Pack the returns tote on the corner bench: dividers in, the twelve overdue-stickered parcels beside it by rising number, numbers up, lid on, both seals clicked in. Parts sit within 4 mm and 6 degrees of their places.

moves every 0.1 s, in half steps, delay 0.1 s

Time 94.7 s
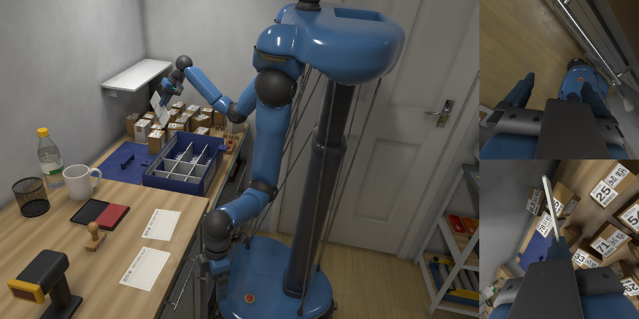C532 R419660617452588501575540553003e509653593 L496702404500600500462500593094e531666472

Re517470493 L500454500e499460499
Re516470494 L500454500e499460499
Re516470494 L500456500e499460499
Re516468494 L500458500e499460499
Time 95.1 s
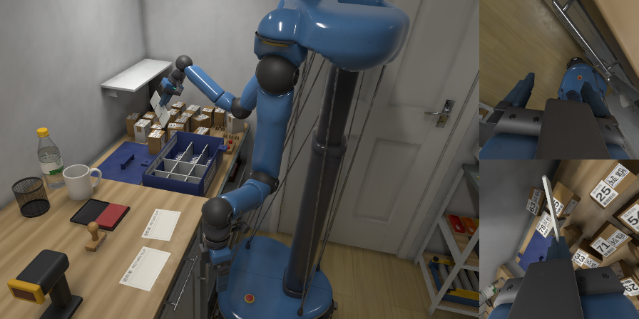C532 R419660617452588501575540553003e513646592 L496692404500600500462500593094e531657472

Re514468495 L500456500e499460499
Re513468494 L501460499e500460500
Re513466494 L501460499e500460500
Re512466495 L501460501e501458501
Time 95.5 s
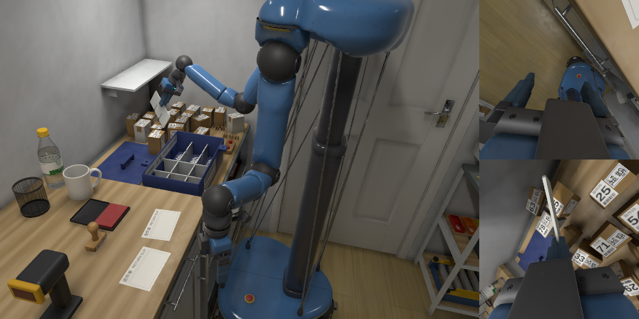C532 R419660617452588501575540553003e517637591 L496682404500600500462500593094e531646471

Re512466495 L500460500e501460501
Re512466495 L500462500e500460500
Re510464496 L500462500e500460500
R500498500e510464496 L500464500e501460501
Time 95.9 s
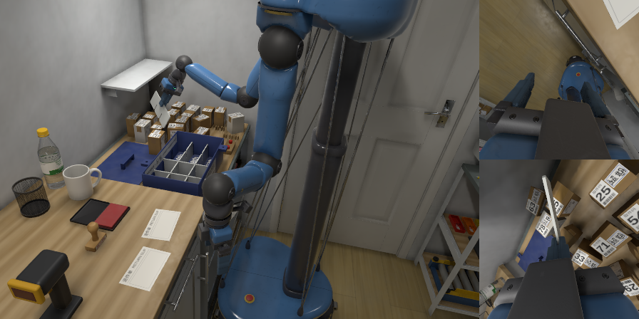C532 R419660617452588501575540553003e519632590 L496674404500600500462500593094e531640471

Re507464496 L500466500e501460501
Re507464496 L500468500e503460503
Re506468498 L500470500e501466501
Re504474499 L500474500e501472501
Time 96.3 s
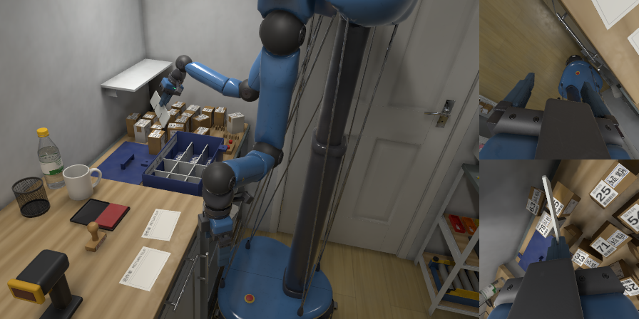C532 R419660617452588501575540553003e521622589 L496666404500600500462500593094e531629472

Re503480497 L500478500e500478500
Re501484499 L500480500e500482500
Re501486499 L500484500e500486500
L500486500e500488500
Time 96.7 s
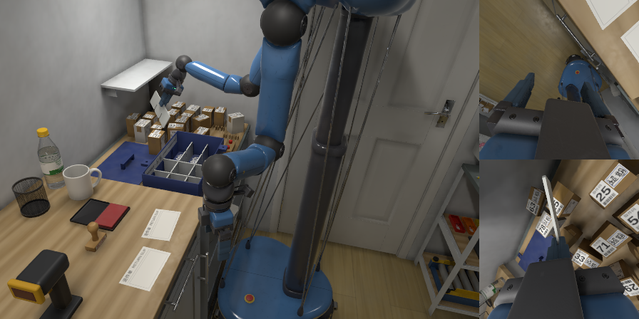C532 R419660617452588501575540553003e521618589 L496661404500600500462500593094e531625472

R500496500 L500490500e500492500
hold
hold
hold
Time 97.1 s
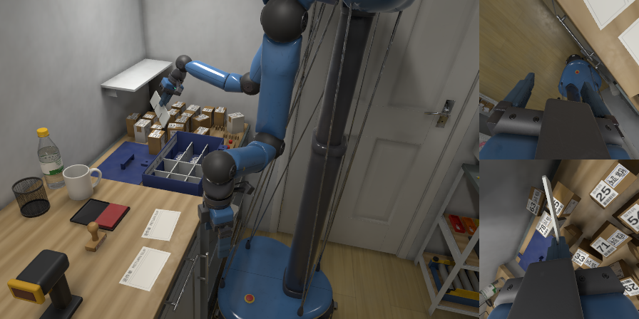C532 R419660617452588501575540553003e521617589 L496660404500600500462500593094e531624472

R512492487506492492500
R527488470509482484500
R545484455514472474500 L501498499
R559484440515464465500
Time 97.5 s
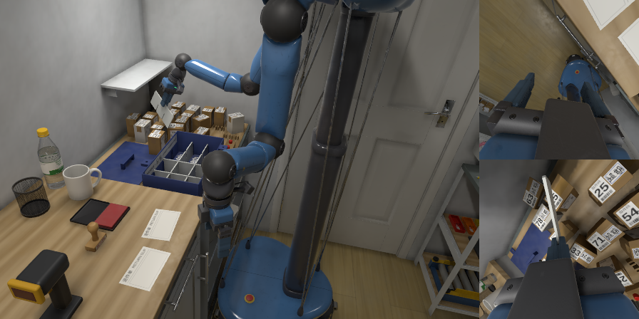C532 R423659613459591502573531561003e522617588 L496660404500600500462500593094e531624472

R567488422512464465500
R571494408506466468500
R571500399505466472500
R570506398504466478500
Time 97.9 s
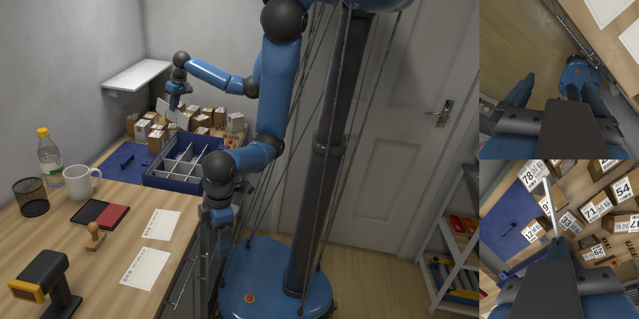C532 R439657593484599502556507583003e525619581 L496660404500600500462500593094e531624472

R570506398503464482500
R570504398501462483500
R568504402500464484500
R564506409499470487500
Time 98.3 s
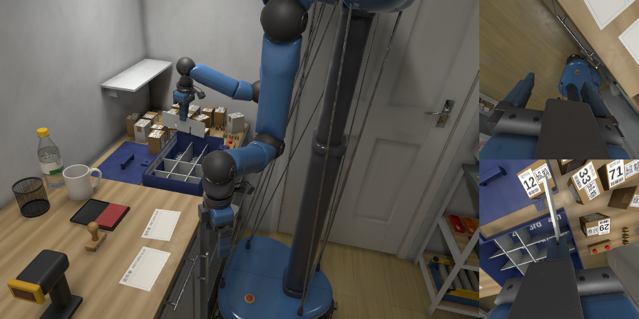C532 R454658571496600501532500595003e533621575 L496660404500600500462500593094e531624472

R551510428498480491500
R537516448498488494500
R525520467
R512518481
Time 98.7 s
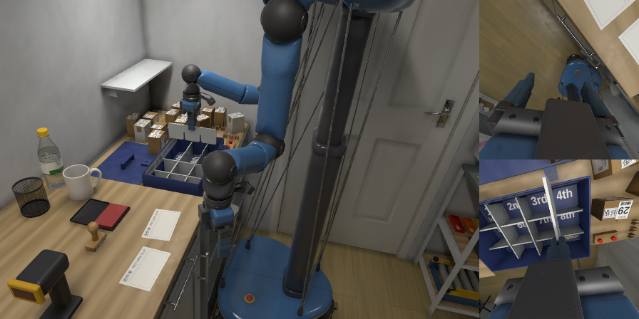C532 R462660559500600501522499598003e537622574 L496660404500600500462500593094e531624472

R505510490
R501504499
hold
hold
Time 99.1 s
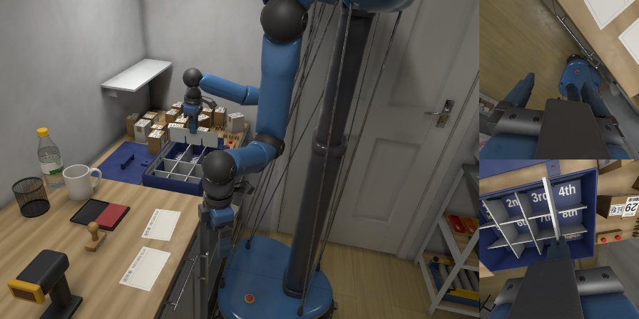C532 R463663558501600500522500598003e539623574 L496660404500600500462500593094e531624472

hold
R500484500
R500472500500502500500
R499478493500518500500
R497490487500536500500
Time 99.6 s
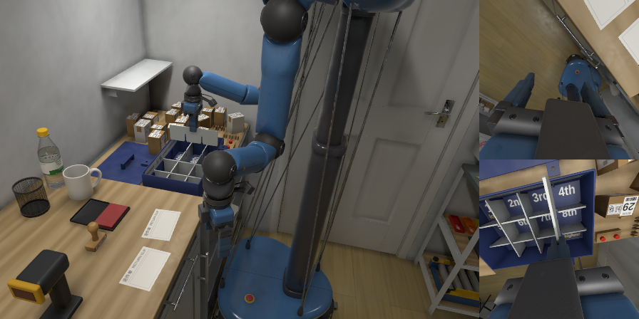C532 R463660558500600500522500597003e539622574 L496660404500600500462500593094e531624472

R495496483500548500500
R496500480500556500500
R496500480500558500500
R497500481500556500500
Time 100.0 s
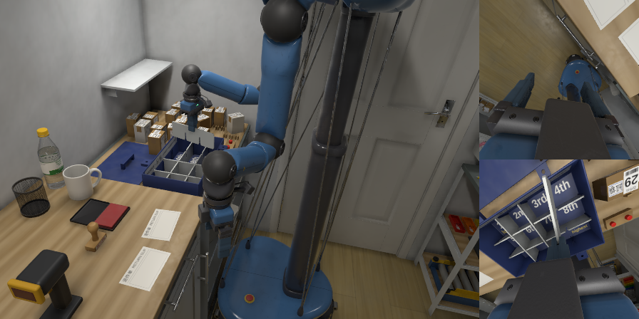C532 R463658554501600500554500584003e537622573 L496660404500600500462500593094e531624472

R497500481500556500500
R495500483500558500500
R495498483500556500500
R497498481500552500500
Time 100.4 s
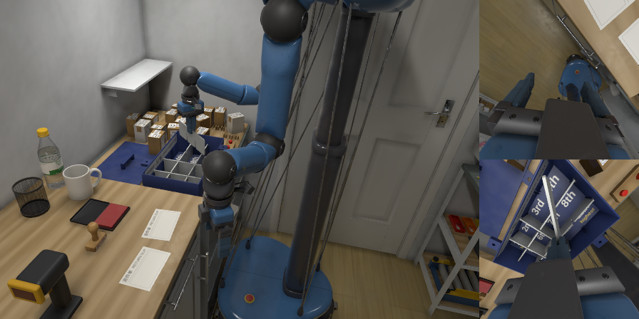C532 R462659550501600500584499553003e535622571 L496660404500600500462500593094e531624472

R498500486500542500500
R498500491499530501500
R499500496499516501500
hold
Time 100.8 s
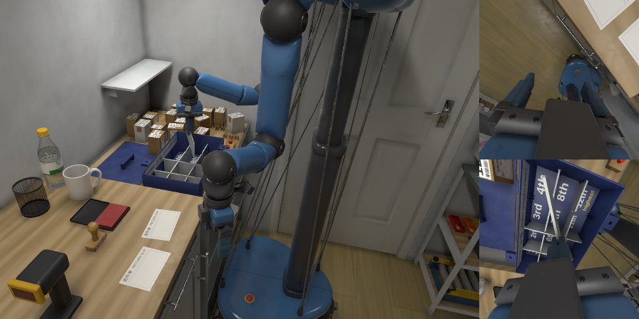C532 R461658547500600500597500523003e534621571 L496660404500600500462500593094e531624472

hold
hold
R500488506501472504500
R501478513501440507500
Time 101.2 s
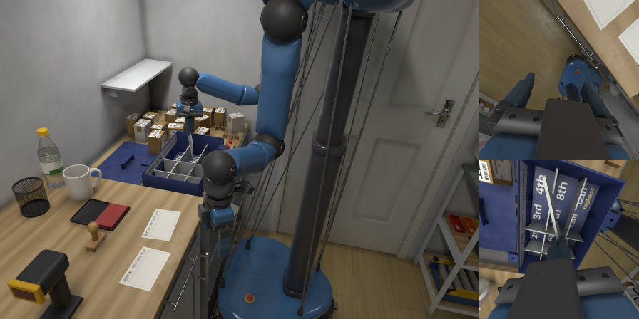C532 R461658547500600500597500525003e534621571 L496660404500600500462500593094e531624472

R504484520501418504500
R506494524503406500500
R505502527503404497500
R507510529503410497500
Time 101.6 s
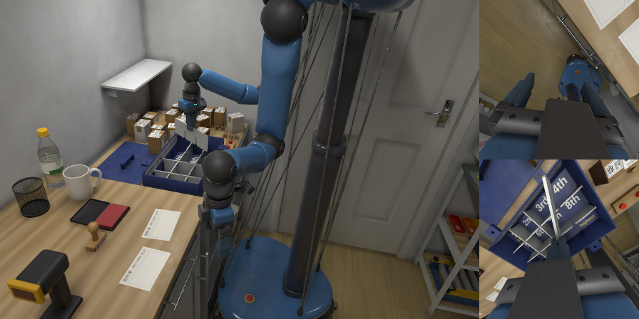C532 R462656551497600500563502577003e536622572 L496660404500600500462500593094e531624472

R507518526503430497500
R506524522503454497500
R503522516501478499500
R502518509
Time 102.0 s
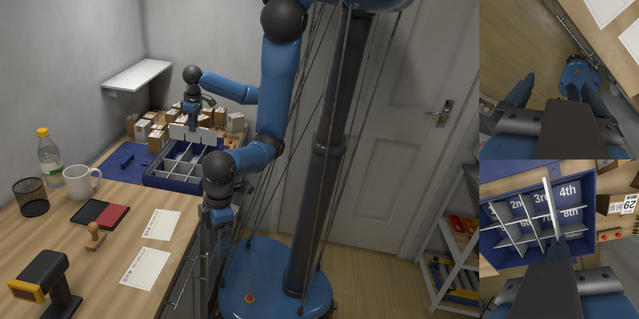C532 R463660557500600501522499598003e539622573 L496660404500600500462500593094e531624472

R501512504
R501504501501500501500
hold
R500498500500500500500
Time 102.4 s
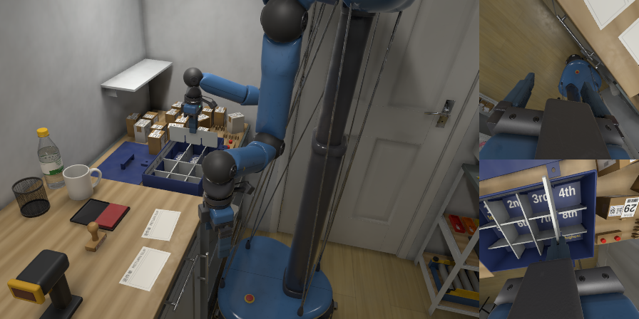C532 R463662558499600501522499598003e539623574 L496660404500600500462500593094e531624472

R500500500
hold
hold
hold
R500484500
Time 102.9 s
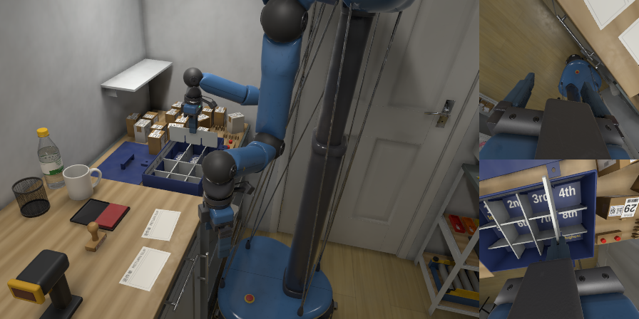C532 R463662558499600501522499598003e539623574 L496660404500600500462500593094e531624472

R499472499500502500500
R499478493500518500500
R498490489500538500500
R497498484500550500500
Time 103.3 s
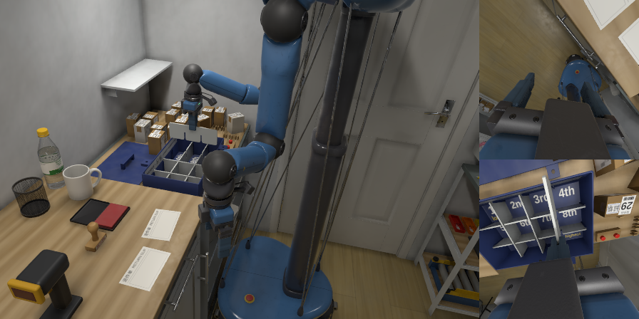C532 R463658557499600501531499595003e538622573 L496660404500600500462500593094e531624472

R495500483499554501500
R497500481499556501500
R497500481499556501500
R497500481500556500500
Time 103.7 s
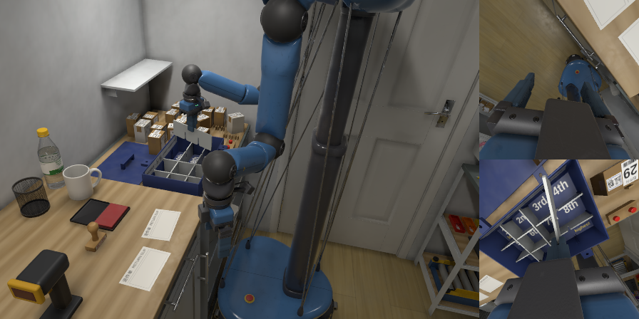C532 R462658553499600501563500578003e537622572 L496660404500600500462500593094e531624472

R497498481499558499500
R495498483499556501500
R495500483499552501500
R498500486500542500500
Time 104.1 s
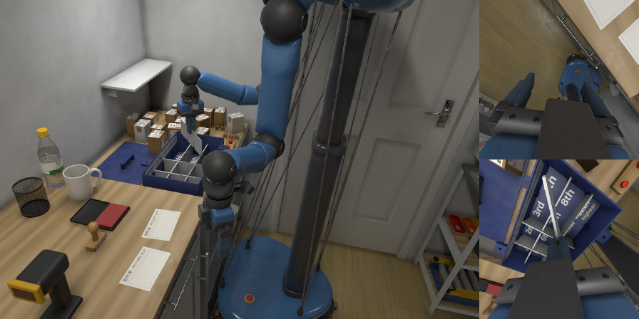C532 R461658549499600501592501540003e535622571 L496660404500600500462500593094e531624472

R499500490500530500500
R499500496500516500500
hold
hold
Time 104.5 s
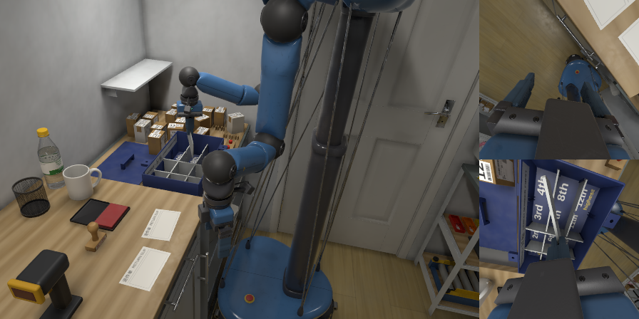C532 R461658547499600501597501522003e534621570 L496660404500600500462500593094e531624472

hold
R501488507500472503500
R502480514500442506500
R504484520501418504500
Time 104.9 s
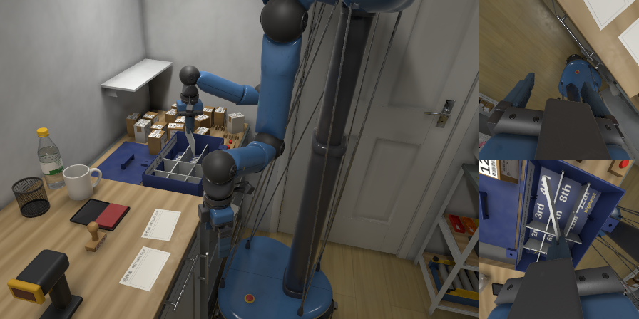C532 R461656548498600500593502536003e535621571 L496660404500600500462500593094e531624472

R506494524503406500500
R508504527504404499500
R508512527503410497500
R507518526503432497500
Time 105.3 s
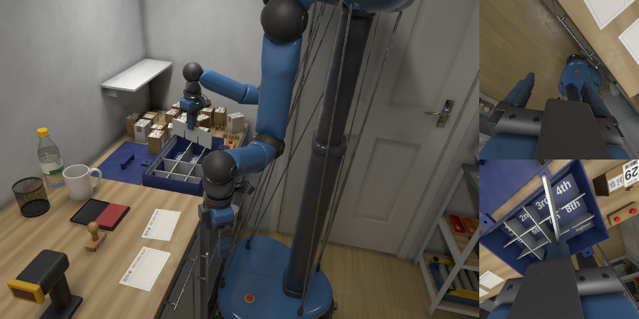C532 R462656554497600500542501591003e538622573 L496660404500600500462500593094e531624472

R506522522503456497500
R505522514501478499500
R502520509500492500500
hold
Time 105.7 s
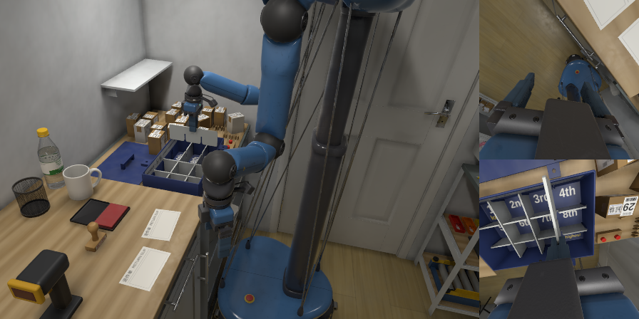C532 R463661558498600501522500598003e540623574 L496660404500600500462500593094e531624472

R501502501
hold
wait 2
R501488499501500507500
R504480499503500513500
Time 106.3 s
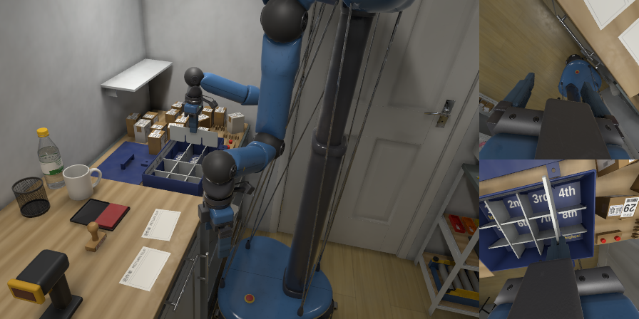C532 R463661558498600501522500598003e541623574 L496660404500600500462500593094e531624472

R504492499
R503512500500500503500
R503514500
R506510500
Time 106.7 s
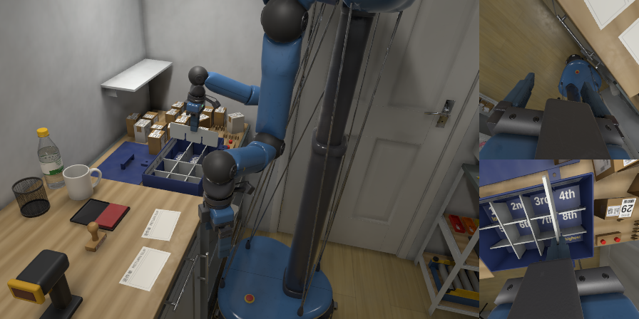C532 R464660558492600502522500598003e544623574 L496660404500600500462500593094e531624472

R504514499
R501522499500500497500
R497528500499500493500
R494532502498500491500
